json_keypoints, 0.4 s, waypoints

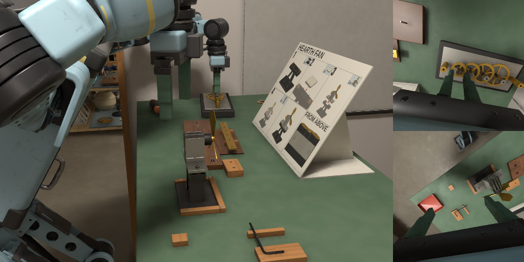R 345 -342 255, 0 0 -100, 34 94 0, 110. L 545 374 93, 0 0 -100, 11 99 0, 22. Base. Camera 295 -996 440, 12 93 -34, 99 -13 -2
{"right": {"points": [345.1, -342.4, 374.9, 322.5, -403.0, 254.8, 366.6, -280.7, 255.1]}, "left": {"points": [545.1, 374.6, 213.3, 547.8, 394.8, 93.3, 543.1, 353.6, 93.4]}, "base": [0.0, 0.0, 0.000]}

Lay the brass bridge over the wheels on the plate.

{"left": {"points": [542.9, 343.5, 226.8, 549.8, 374.7, 106.7, 536.5, 311.5, 106.9]}}
